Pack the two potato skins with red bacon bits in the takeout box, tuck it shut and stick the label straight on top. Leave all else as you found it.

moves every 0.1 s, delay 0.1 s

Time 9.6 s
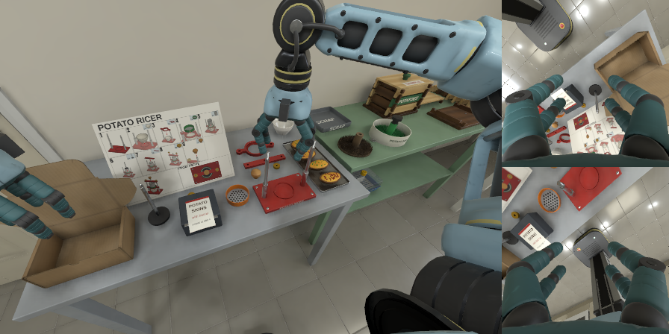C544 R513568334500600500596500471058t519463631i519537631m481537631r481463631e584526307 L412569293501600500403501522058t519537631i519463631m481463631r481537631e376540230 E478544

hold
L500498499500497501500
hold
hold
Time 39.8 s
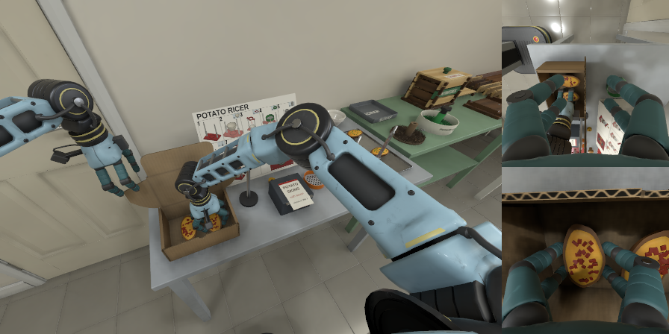C544 R465648336510599504407510464046t519467631i519529631m481529631r481469631e522552318 L417597335508600503463500593050t519533631i519467631m481467631r481533631e393545259 E478544

R501491500t500495500i500509500m500508500r500494500 Lt500495500i500505500m500505500r500495500
R501482499i500509500m500509500r500493500 Li500506499m500506499r500494499
R501472499500499500500m500506500r500495500 Li500503500m500503500r500497500
R502459499500498500500i500503500 Lt500495499i500508498m500508498r500492498
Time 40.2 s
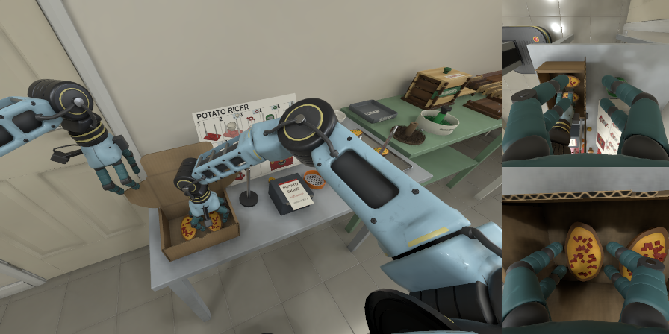C544 R465643336509599504407510464059t519462631i519537631m481537631r481463631e523548318 L417597335508600503463500593040t519528631i519472631m481472631r481528631e393544259 E478544

R504450501500495500500 Lt500500501i500499500m500499500r500500501
R508450503499487501500 Lt500501500r500501500
R512455505499479501500 Li500497501m500497501
R516463507498471502500 Lt500501500
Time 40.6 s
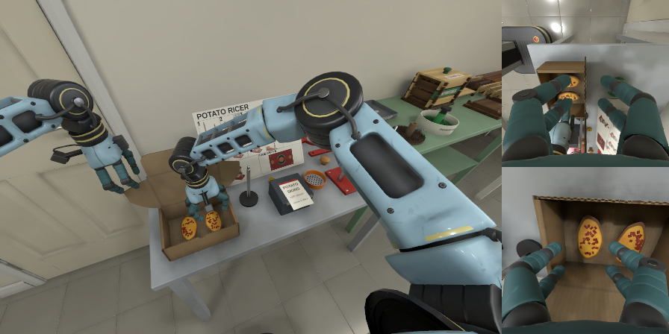C544 R467626337508600505413509451060t519462631i519538631m481538631r481462631e530538319 L417597336508600503463500593039t519528631i519473631m481472631r481527631e393545259 E478544

R519469509498466502500
R520473509498463503500
R520474510498462503500
R520474510498462503500
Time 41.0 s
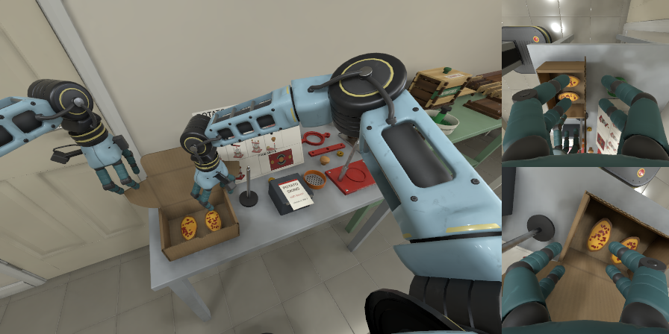C544 R473616340502600505442505419060t519462631i519538631m481538631r481462631e542534320 L417597335508600503463500593040t519528631i519472631m481472631r481528631e393545259 E478544

R520473510498462503500
R520473510499462503500
R520473509499462503500
R520474509499462502500
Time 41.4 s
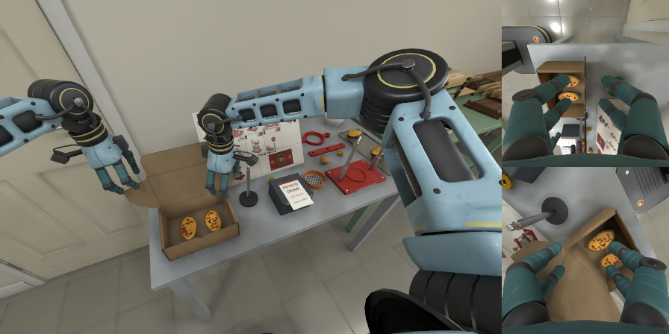C544 R480606344496600503485502401060t519462631i519538631m481538631r481462631e553533320 L417597335508600503463500593040t519528631i519472631m481472631r481528631e393545259 E478544

R519474510498463502500
R515477514498466502500
R510481520499471502500
R501488527499480502500
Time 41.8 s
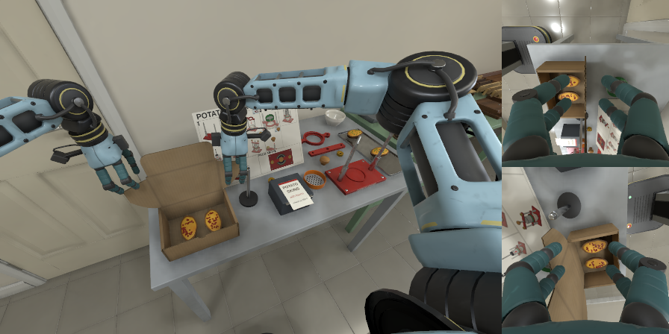C544 R485598349493600498527500404060t519462631i519538631m481538631r481462631e559534320 L417597336508600503463500593040t519528631i519472631m481472631r481528631e393545259 E478544

R494494532500488501500
R491499529
R491501522
R495500512
